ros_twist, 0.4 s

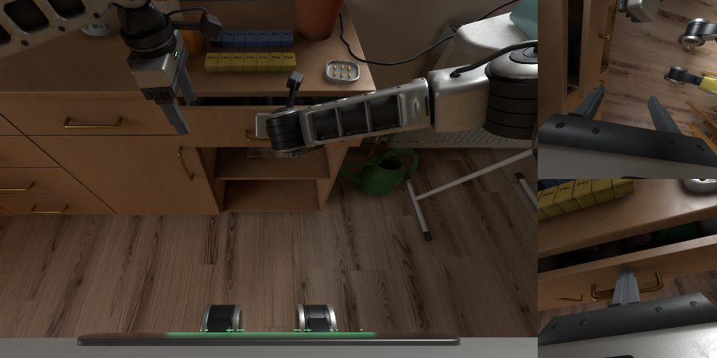R 557 -29 755, 76 1 -65, 1 -100 0, 0. L 469 152 871, 1 -9 -100, -100 -1 -1, 76. Base. Head 0 57. Camera 110 0 1197, 54 0 -84, 0 -100 0

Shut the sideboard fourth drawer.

right_twist: {linear: {x: 0.056, y: 0.000, z: 0.001}, angular: {x: 0.00, y: -0.08, z: 0.01}}
right_gripper: {position: 0.000}
left_twist: {linear: {x: 0.000, y: 0.000, z: 0.000}, angular: {x: 0.00, y: 0.00, z: 0.00}}
left_gripper: {position: 0.076}
cmd_vel: {linear: {x: 0.000, y: 0.000}, angular: {z: 0.000}}
head: {pan: 0.00, tilt: 0.00}
